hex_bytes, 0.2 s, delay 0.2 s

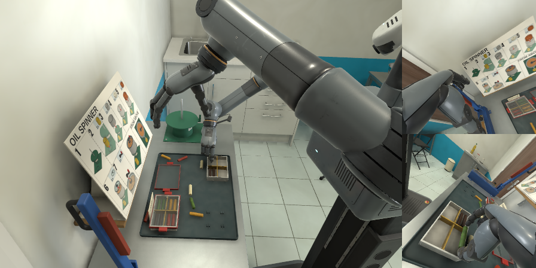R 69 795 916, 0 100 -4, -15 -4 -99, 33, tips 17 12 124, 26 78 125, 6 44 73, -13 40 65. L -35 321 517, 0 100 0, 98 0 18, 96, tips 17 13 122, 29 -106 123, 6 -107 125, -18 -107 121. Camera 859, 2 59 81, 100 -3 0

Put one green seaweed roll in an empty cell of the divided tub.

7F97FA80D800800800AC98008008008008008008008008008008008007FF800800800800800000800800800800800800800800800800800800
